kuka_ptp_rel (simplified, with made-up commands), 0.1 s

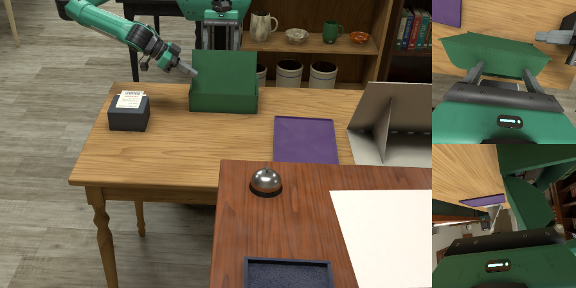R joints 82 36 -89 96 -57 45 -52, 592 11 156, -6 82 -57, -100 -8 -1, 0. L joints 115 32 -105 123 91 -78 95, 491 86 211, 26 2 -96, 9 -100 0, 89. Torso joints 564. Base. Camera 2074 331 954, -80 -13 -58, -16 99 0

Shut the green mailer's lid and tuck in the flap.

R: PTP_REL {A1 0.04, A2 0.27, A3 -0.54, A4 1.67, A5 -1.05, A6 -1.21, A7 1.37}
R: GRIP(0.5)
L: PTP_REL {A1 -0.65, A2 -0.29, A3 -0.45, A4 1.69, A5 -1.03, A6 0.16, A7 2.55}
L: GRIP(89.7)
